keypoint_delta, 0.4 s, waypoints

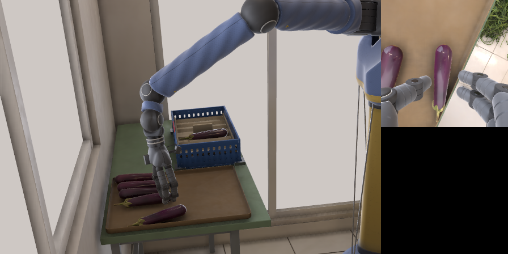R -143 816 1386, 9 98 -17, 41 -19 -89, 44, tips 0 -34 177, 15 33 178, -15 33 178. Base. Camera 1765, -3 38 92, 100 7 0

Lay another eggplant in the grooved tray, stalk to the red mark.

R497507497496502504498500496t500498500i500502500m500501500 B500500500
